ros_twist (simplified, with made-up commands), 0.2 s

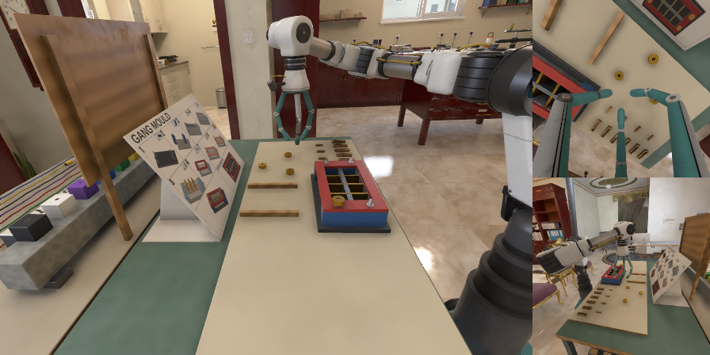R 474 -385 126, 0 1 -100, -7 -100 -1, 40, tips 0 -26 199, 22 13 199, -23 13 200. Base. Camera 641 392 417, -7 -88 -47, -99 12 -6

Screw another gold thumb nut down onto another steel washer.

twist: {linear: {x: 0.020, y: -0.232, z: -0.054}, angular: {x: -0.01, y: 0.01, z: 1.08}}
gripper: {position: 0.040}
thumb: {thumb_x: 0.000, thumb_y: 0.000, thumb_z: 0.000}
index: {index_x: 0.000, index_y: 0.000, index_z: 0.000}
middle: {middle_x: 0.000, middle_y: 0.000, middle_z: 0.000}
cmd_vel: {linear: {x: 0.000, y: 0.000}, angular: {z: 0.00}}
